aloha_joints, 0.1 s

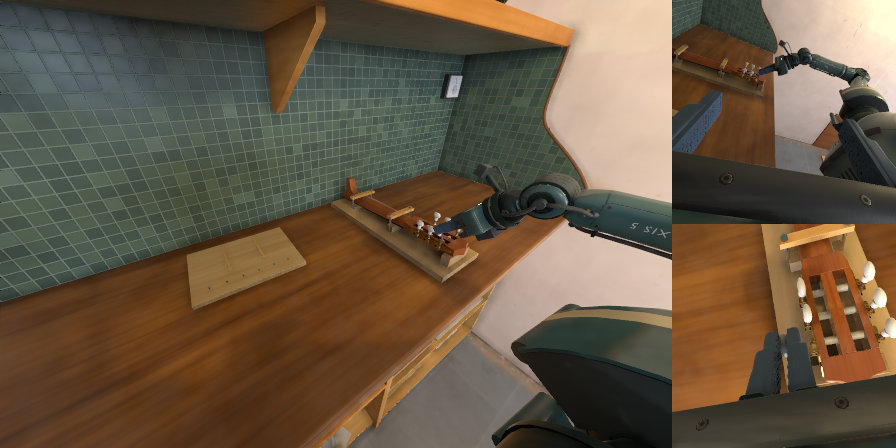R joints 76 112 -76 122 -88 42 4, 405 -467 135, 72 10 -69, 15 -99 1, 8. L joints 53 46 0 116 -51 79 -7, 347 164 381, 2 -99 -13, -98 -5 19, 110. Torso joints 422. Base. Head -26 32. Camera 110 -39 430, 76 -37 -53, -44 -90 0
[0.918, 0.796, 0.000, 2.019, -0.894, 1.374, -0.118, 1.00, 1.335, 1.951, -1.322, 2.130, -1.538, 0.737, 0.063, 0.07, 0.422, 0.000, 0.000, 0.000, -0.453, 0.558]

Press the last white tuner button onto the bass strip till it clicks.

[0.919, 0.796, -0.001, 2.019, -0.895, 1.374, -0.118, 1.00, 1.335, 1.953, -1.322, 2.129, -1.536, 0.738, 0.058, 0.00, 0.422, 0.000, 0.000, 0.000, -0.453, 0.557]
